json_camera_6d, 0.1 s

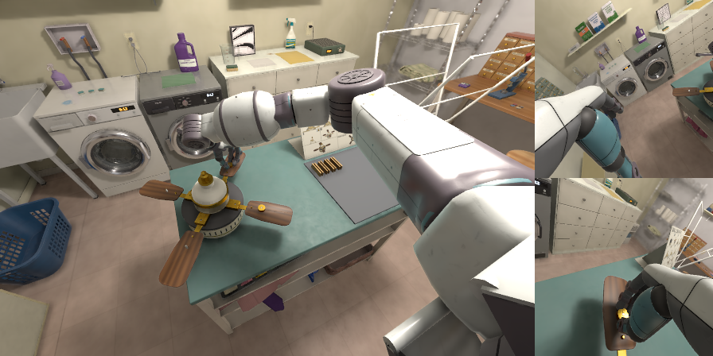R -159 -62 843, 0 69 73, 62 -57 54, 12, tips 18 41 152, 34 74 154, 9 74 154. L -591 46 131, 0 69 72, 42 65 -63, 119, tips 21 14 152, 30 -130 154, 6 -130 154. Base. Head -25 46. Camera 684, 0 -69 -72
{"right": {"position": [-0.159, -0.062, 0.843], "rotation": [-0.787, -0.446, 0.426, 0.617, -0.571, 0.541], "gripper": 0.012, "thumb": [0.018, 0.041, 0.152], "index": [0.034, 0.074, 0.154], "middle": [0.009, 0.074, 0.154]}, "left": {"position": [-0.591, 0.046, 0.131], "rotation": [0.906, -0.303, 0.295, 0.423, 0.655, -0.626], "gripper": 0.119, "thumb": [0.021, 0.014, 0.152], "index": [0.030, -0.130, 0.154], "middle": [0.006, -0.130, 0.154]}, "base": [0.000, 0.000, 0.000], "head": [-0.437, 0.804]}

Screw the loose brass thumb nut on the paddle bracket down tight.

{"right": {"position": [-0.159, -0.062, 0.842], "rotation": [-0.661, -0.534, 0.527, 0.750, -0.481, 0.454], "gripper": 0.000, "thumb": [0.029, 0.071, 0.140], "index": [0.030, 0.055, 0.147], "middle": [0.008, 0.063, 0.149]}, "left": {"position": [-0.591, 0.046, 0.131], "rotation": [0.906, -0.304, 0.294, 0.423, 0.655, -0.627], "gripper": 0.119, "thumb": [0.021, 0.014, 0.152], "index": [0.030, -0.130, 0.154], "middle": [0.006, -0.130, 0.154]}, "base": [0.000, 0.000, 0.000], "head": [-0.436, 0.804]}
